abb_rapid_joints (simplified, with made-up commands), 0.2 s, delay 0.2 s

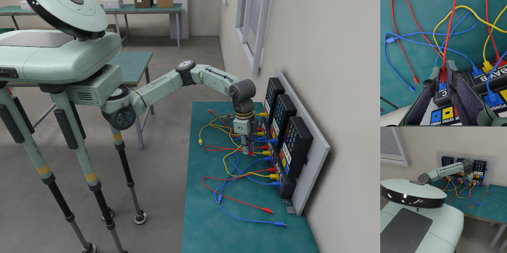R joints -49 104 79 100 -100 -88 -29, 762 -43 149, 18 -8 -98, 40 92 0, 11. Torso joints 620. Base. Camera 673 -767 777, -15 79 -59, 99 17 -2
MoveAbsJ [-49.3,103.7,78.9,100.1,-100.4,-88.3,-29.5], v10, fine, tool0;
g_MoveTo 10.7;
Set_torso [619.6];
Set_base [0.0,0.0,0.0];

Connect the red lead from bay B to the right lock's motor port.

MoveAbsJ [-37.1,107.3,85.0,83.1,-97.4,-89.9,-53.0], v400, fine, tool0;
g_MoveTo 0.0;
Set_base [0.1,0.0,0.0];
